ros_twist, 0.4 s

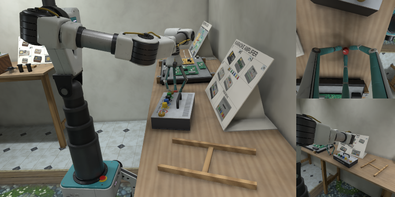R 501 162 15, 0 0 -100, -90 43 0, 30, tips 0 -22 199, 19 11 200, -18 11 199. Base. Camera 549 -999 471, -16 91 -38, 99 13 -9

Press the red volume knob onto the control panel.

twist: {linear: {x: 0.000, y: 0.000, z: 0.000}, angular: {x: 0.00, y: 0.00, z: 0.00}}
gripper: {position: 0.018}
thumb: {thumb_x: 0.000, thumb_y: 0.015, thumb_z: -0.001}
index: {index_x: -0.015, index_y: -0.009, index_z: 0.000}
middle: {middle_x: 0.013, middle_y: -0.008, middle_z: 0.003}
cmd_vel: {linear: {x: 0.000, y: 0.000}, angular: {z: 0.000}}
